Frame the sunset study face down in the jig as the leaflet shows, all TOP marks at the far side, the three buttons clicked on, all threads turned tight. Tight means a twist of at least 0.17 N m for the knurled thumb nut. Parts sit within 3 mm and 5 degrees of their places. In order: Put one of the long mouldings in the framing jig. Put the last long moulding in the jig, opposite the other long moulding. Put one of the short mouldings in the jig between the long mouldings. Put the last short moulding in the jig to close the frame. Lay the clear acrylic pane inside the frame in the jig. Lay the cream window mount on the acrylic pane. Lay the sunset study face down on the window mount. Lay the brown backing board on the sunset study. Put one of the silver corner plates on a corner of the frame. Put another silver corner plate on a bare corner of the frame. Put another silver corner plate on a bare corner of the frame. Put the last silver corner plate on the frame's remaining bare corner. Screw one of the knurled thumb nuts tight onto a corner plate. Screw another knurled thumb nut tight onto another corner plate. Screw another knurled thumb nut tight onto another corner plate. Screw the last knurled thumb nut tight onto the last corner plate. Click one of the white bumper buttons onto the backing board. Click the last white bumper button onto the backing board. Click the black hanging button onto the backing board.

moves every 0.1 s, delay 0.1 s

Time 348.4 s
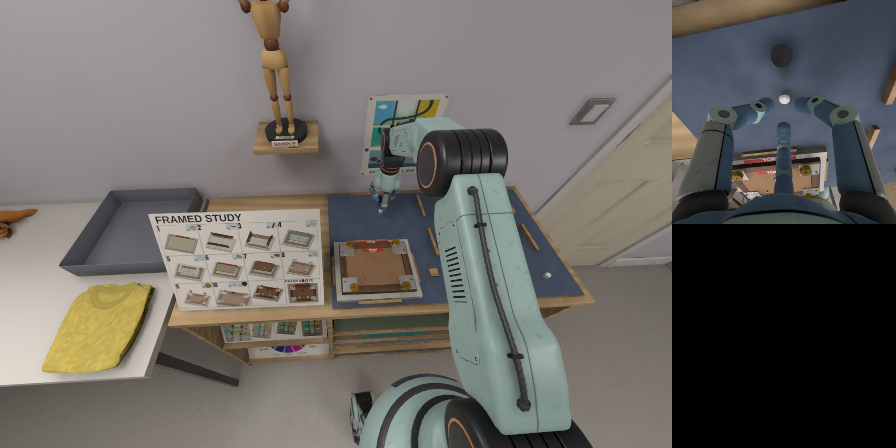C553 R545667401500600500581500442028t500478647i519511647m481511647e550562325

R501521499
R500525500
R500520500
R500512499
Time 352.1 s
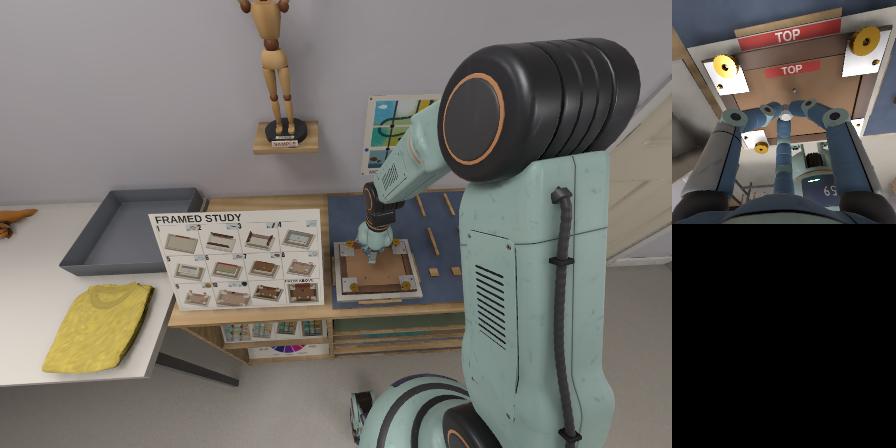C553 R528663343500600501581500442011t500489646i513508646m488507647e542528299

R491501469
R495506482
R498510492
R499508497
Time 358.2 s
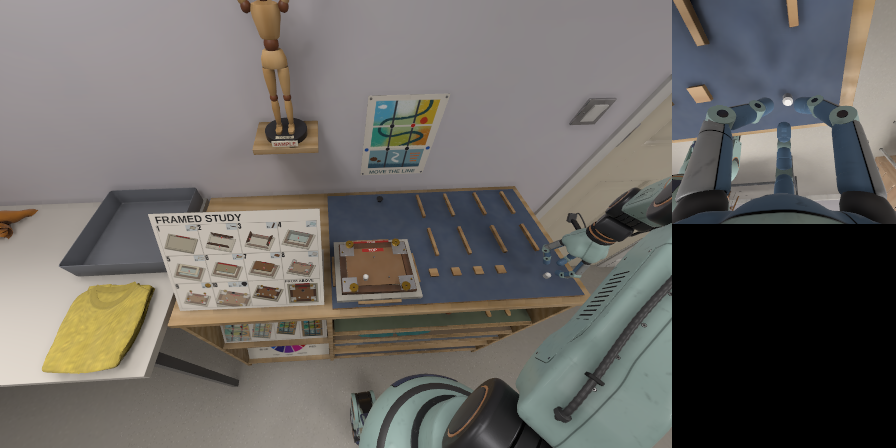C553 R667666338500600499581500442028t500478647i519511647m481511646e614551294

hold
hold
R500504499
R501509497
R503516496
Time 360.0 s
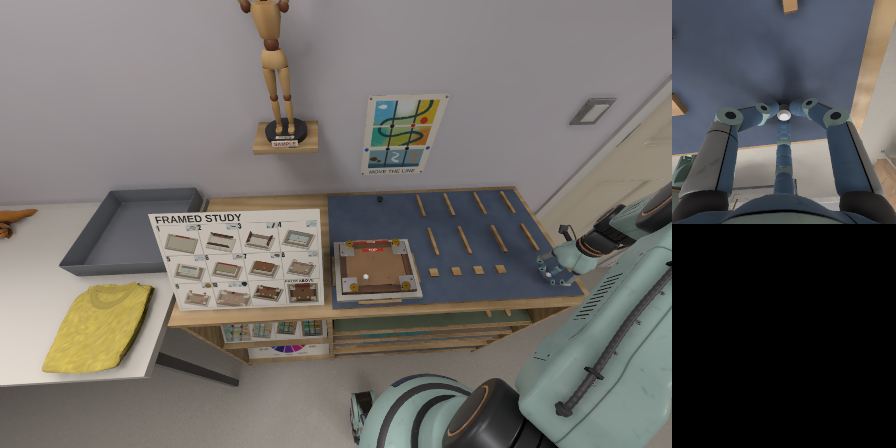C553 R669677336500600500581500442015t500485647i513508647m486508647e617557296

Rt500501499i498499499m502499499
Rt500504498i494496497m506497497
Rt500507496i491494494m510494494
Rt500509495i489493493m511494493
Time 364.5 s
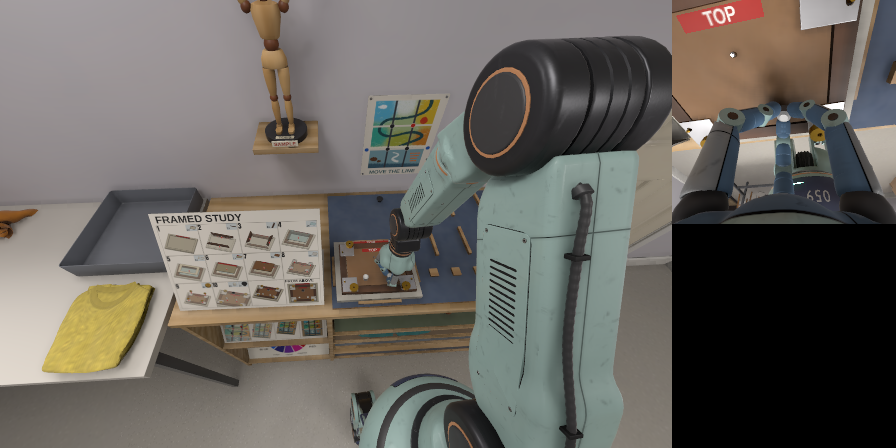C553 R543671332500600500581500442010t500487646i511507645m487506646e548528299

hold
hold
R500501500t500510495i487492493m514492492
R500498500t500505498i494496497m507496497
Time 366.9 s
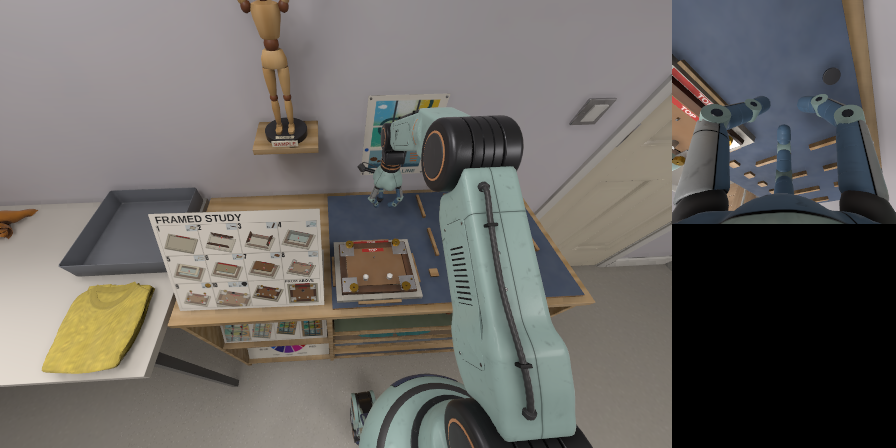C553 R544661400500600499579501562037t500474646i523513646m477513646e550556322

R500504539501479500500
R500509525502487500500
R500512512502494500500
R500508504501498500500
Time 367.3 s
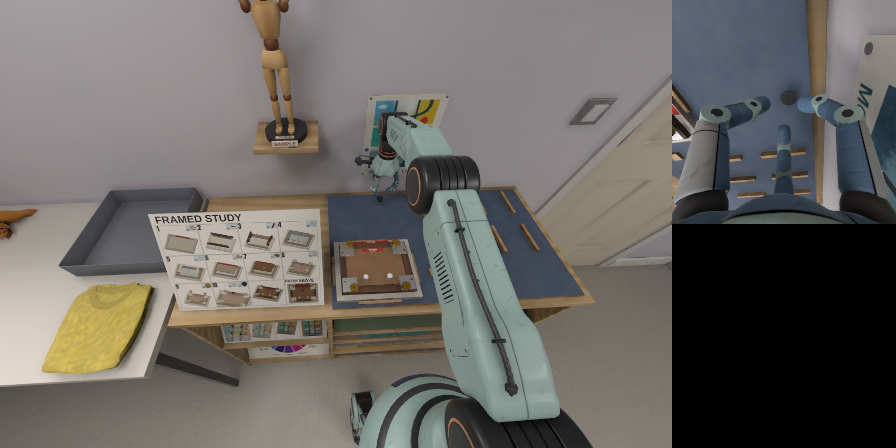C553 R544664414500600499559501580037t500474646i523513646m477513646e550578330

R500503501
hold
hold
R503503501500492500500
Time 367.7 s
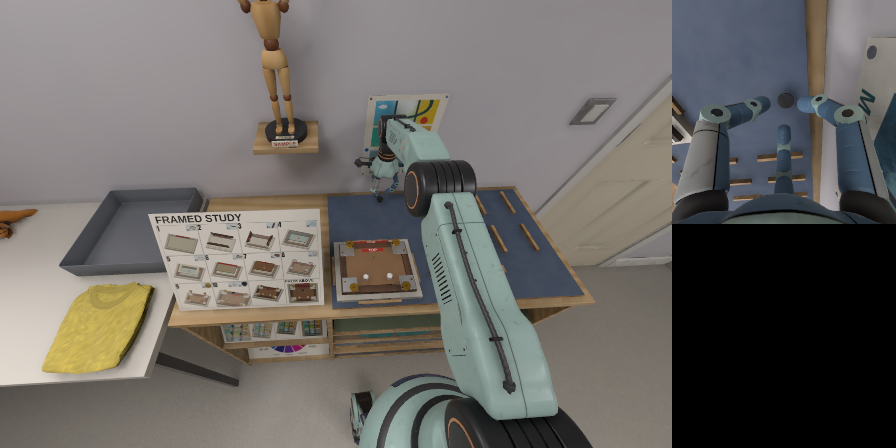C553 R544665415500600500559500581037t500474646i523513646m477513646e550581331

R505507502500485500500
R505516502500488500500
R503523501500493500500
R501522500
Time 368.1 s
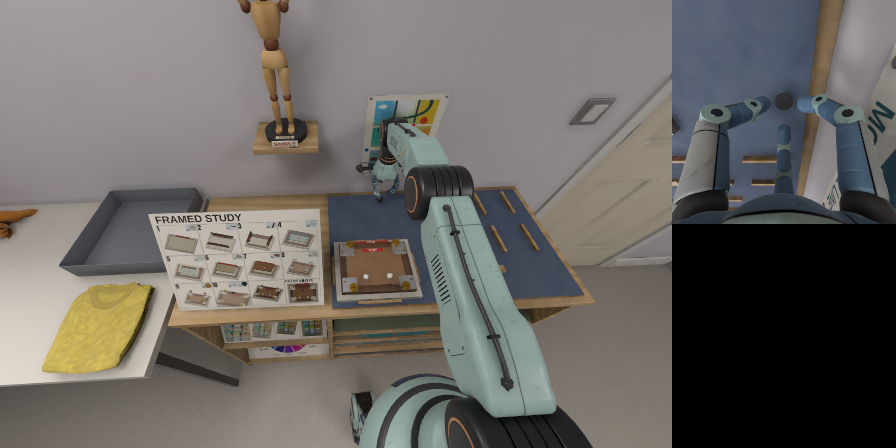C553 R545670416500600500545500589037t500474646i523513646m477513646e551585332

R500516500
R500508500
hold
hold
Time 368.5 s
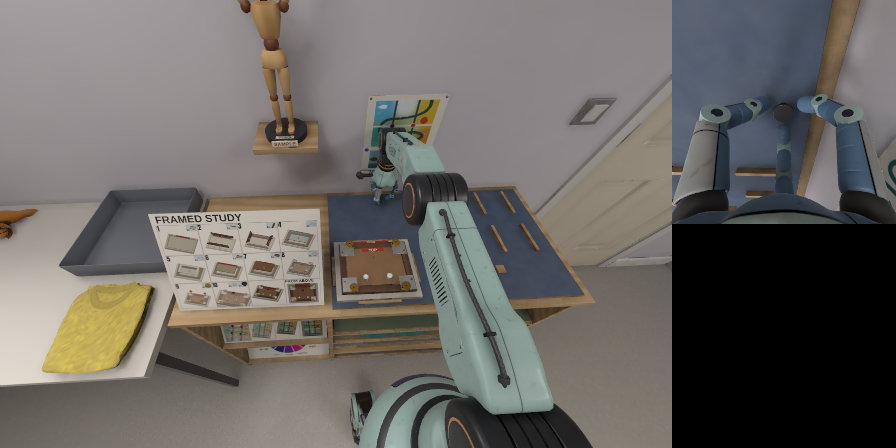C553 R545676415500600500543500590037t500474646i523513646m477513646e551590332

Rt500505500i496498500m505497500
Rt500511500i491495500m510494500
Rt500509500i493496500m507496500
Rt500503499i496497498m505497498
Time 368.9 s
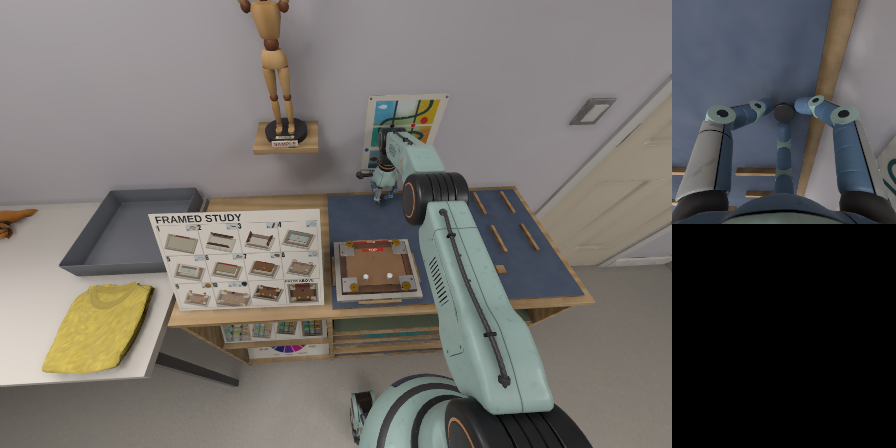C553 R545676416500600500544500590024t500480646i518511646m482510647e551589332

Rt500505497i492495496m508495495
hold
Rt500506498m507496497
hold
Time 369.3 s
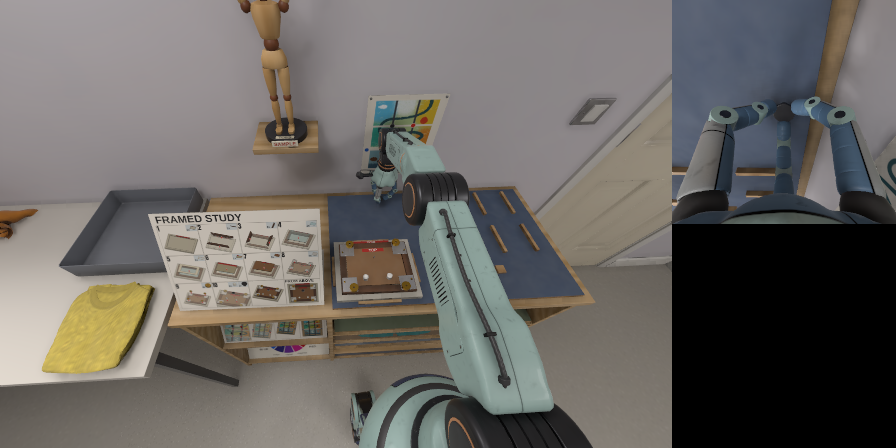C553 R545676416500600500544500590020t500481646i516509646m484509645e551589332

hold
R500491500
R500480499
R498470493
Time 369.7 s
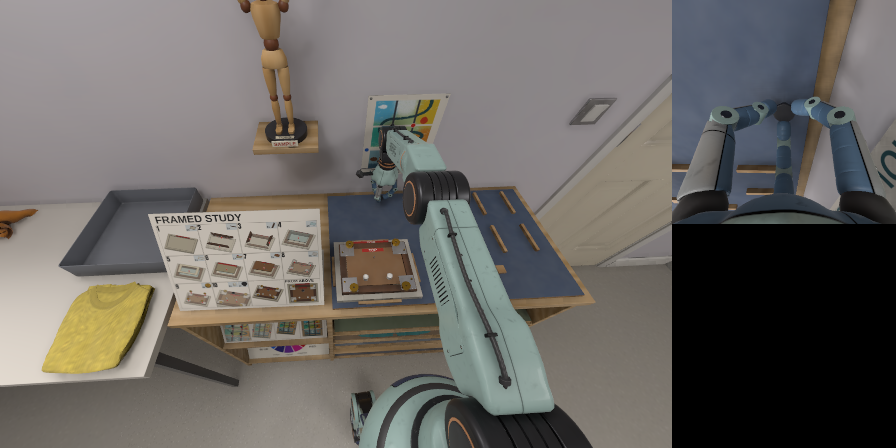C553 R545673416500600500544500590020t500482646i516509646m484509646e551588332

R497466484
R494475468
R491489454
R489496443
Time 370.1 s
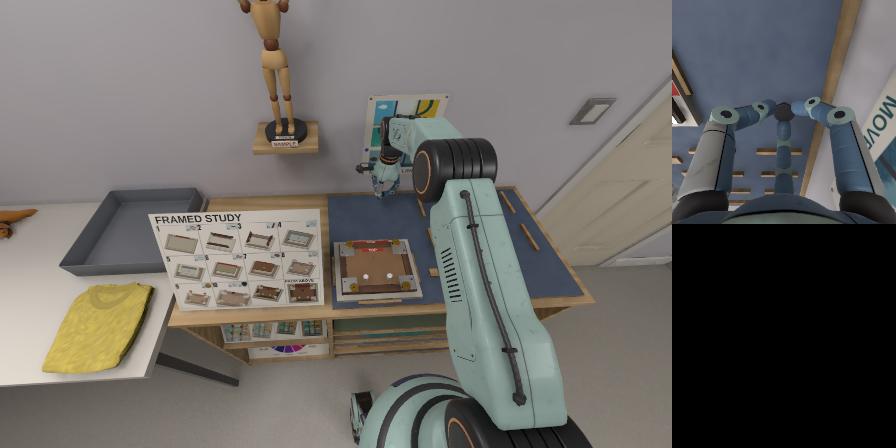C553 R543662405500600500543500590020t500482646i516509646m484509646e550568327

R488499436
R488500432
R488501432
R488501434
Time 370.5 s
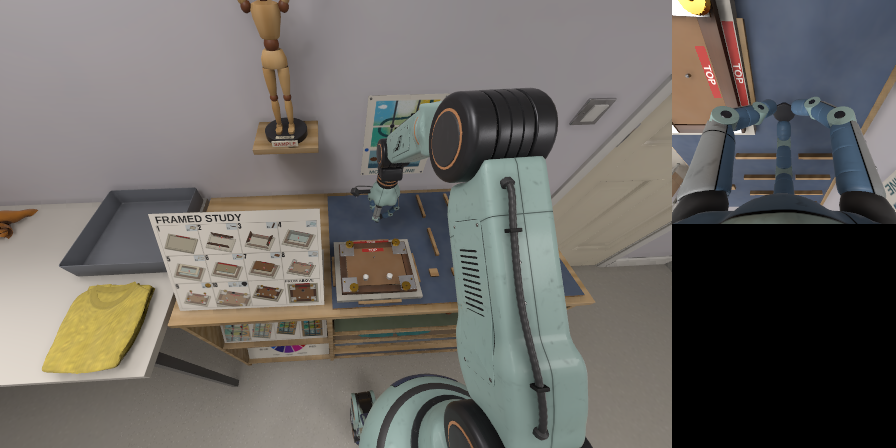C553 R538661378500600501543499590020t500482646i516509646m484509646e547543314

R488500438
R490500449
R493502462
R496507477
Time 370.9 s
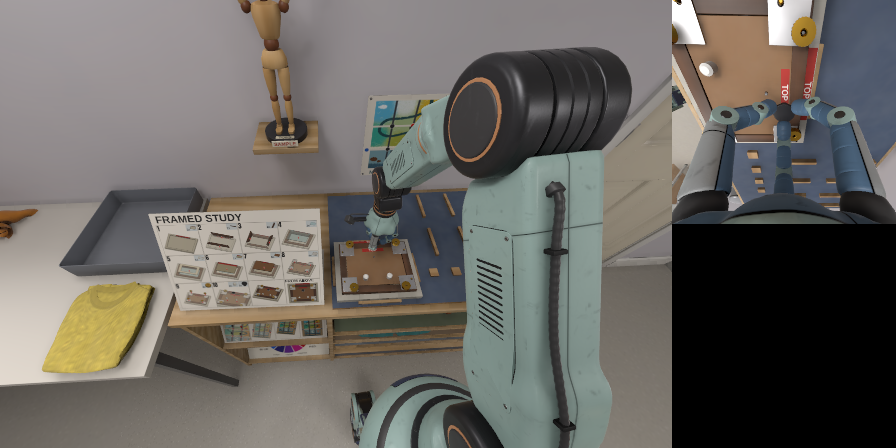C553 R534661353500600501543499590020t500482646i516509646m484509646e545530302

R498510488
R499507496
hold
Rm506496497
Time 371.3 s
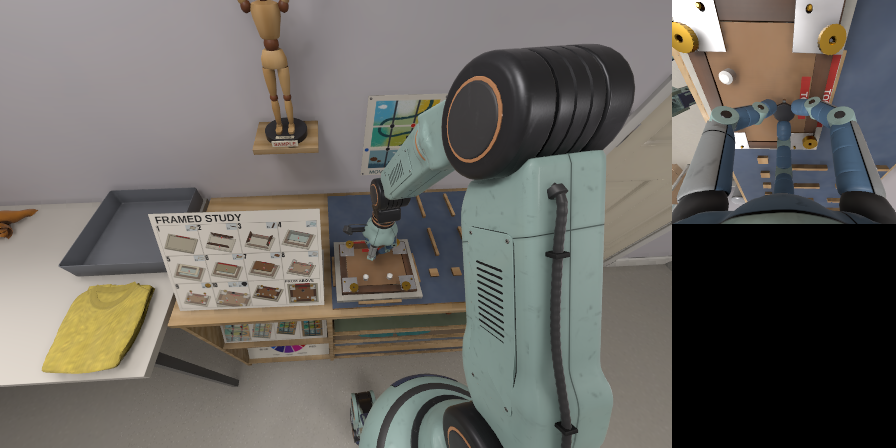C553 R533664348500600500543500590020t500482646i516509646m484509646e544529301

hold
R500502500t500507497i492495497m507495497
R501506500t500510496i489493495m511493495
R501511501t500510495
R500510501i488493494m511493494
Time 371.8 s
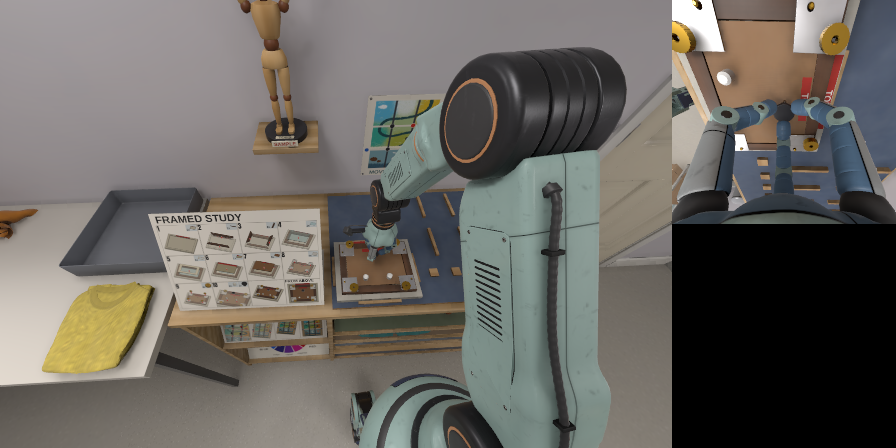C553 R533666349500600500543501590020t500482646i516509646m484508646e544530302

R500507500
R500505500
R500505500
R500504500
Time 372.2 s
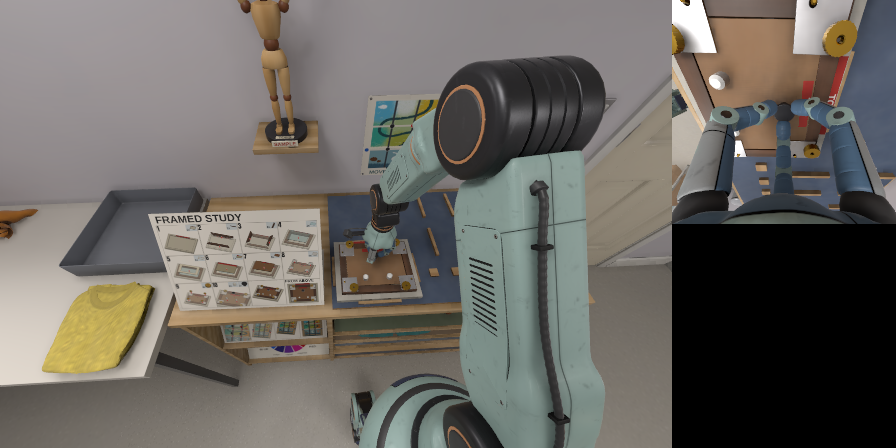C553 R533669349500600500543501590019t500482645i516509646m484508646e544532304

R500505500
hold
hold
hold
R500500500t500505498i494496497m506497497
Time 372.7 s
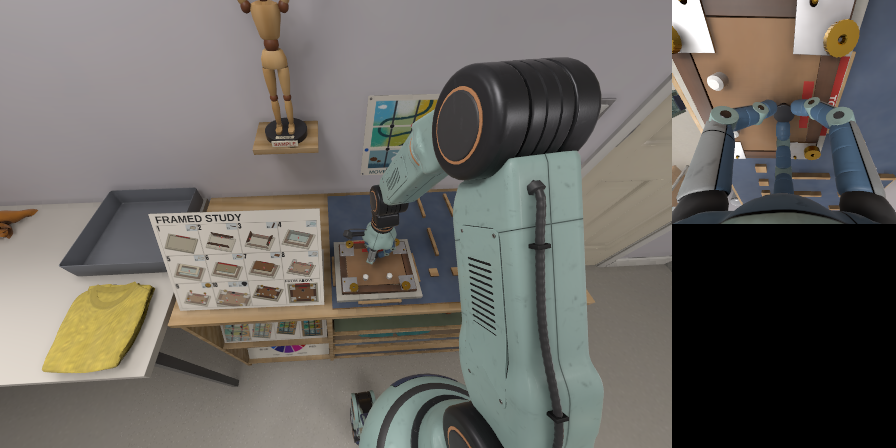C553 R533670349500600500543500590020t500482645i515509646m484508646e543533305

R500497500t500499500i499500500m501500500
Rt500498500i502501500m498501500
Rt500496500i504502500m496502500
hold
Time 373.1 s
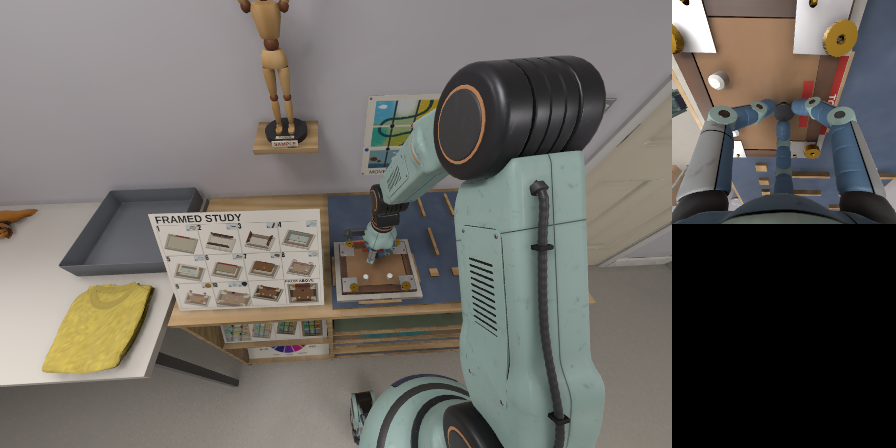C553 R533669349500600500543500590023t500480646i517510646m483509646e544532304

Ri503502500m497502500
R500498500t500498500i503502500m498502500
R500493500t500498501i502501501m498502501
R500485499t500498501i502501501
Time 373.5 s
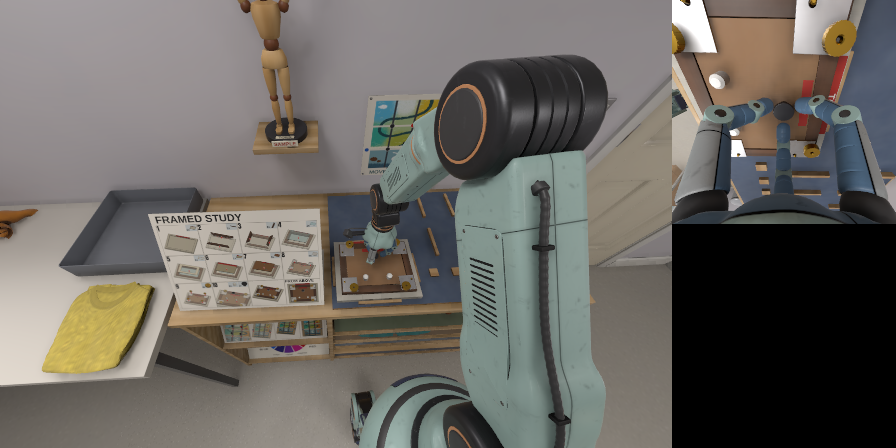C553 R533668349500600500543500590031t500477646i520512646m479511646e544532304

R500476493t500498501
R500469486t500493500i505503500m495503500
R501467476t500482500i515509500m485509500
R501469468t500483500i515509500m485509500
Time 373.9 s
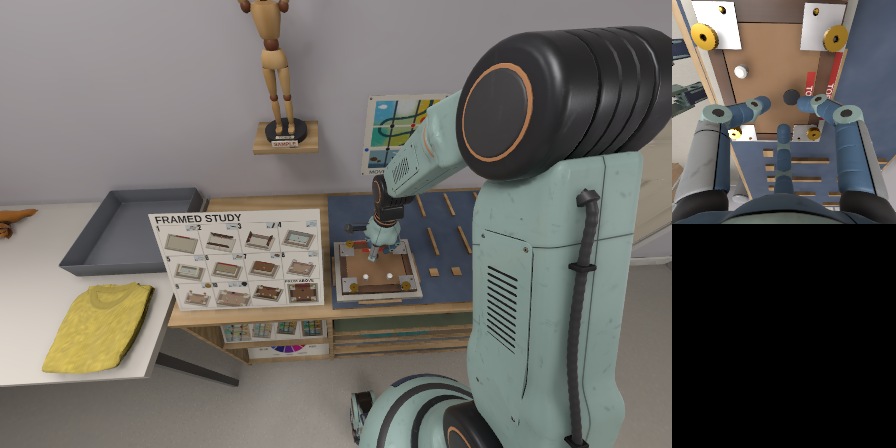C553 R533655343500600500543500590045t500469647i526515647m474515647e545522292

R501473467
R501477470
R501483478
R501489486
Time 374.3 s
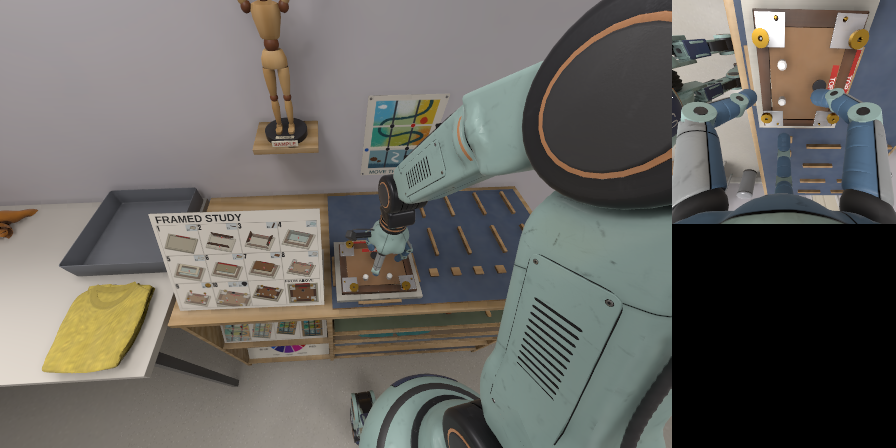C553 R534646331500600501543500590069t500457647i537522647m463521647e547515280

R500495494
hold
R500500500
hold
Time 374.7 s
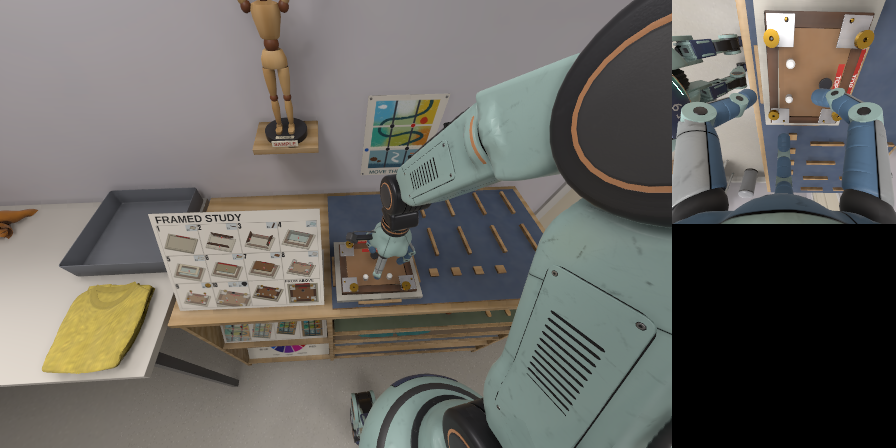C553 R534644328500600500543500590070t500457647i537522647m463521647e548513276

hold
hold
hold
hold
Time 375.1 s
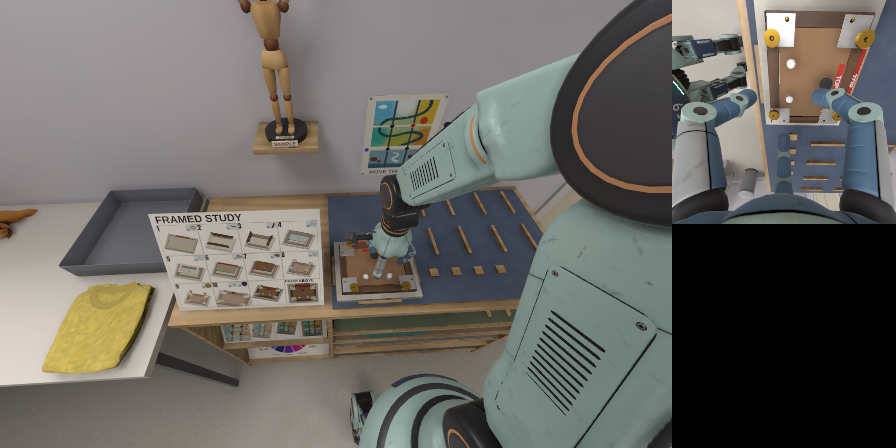C553 R534644328500600500543500590070t500457647i537522647m463521647e548513276

hold
hold
hold
hold
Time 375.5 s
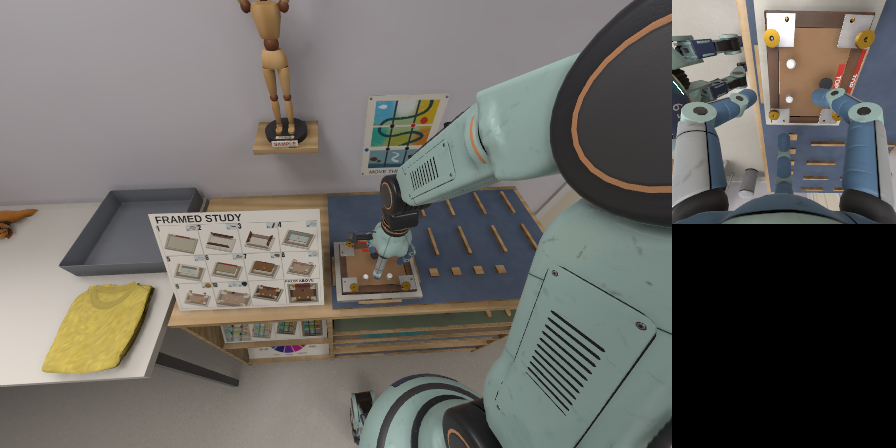C553 R534644328500600500543500590070t500457647i537522647m463521647e548513276

done
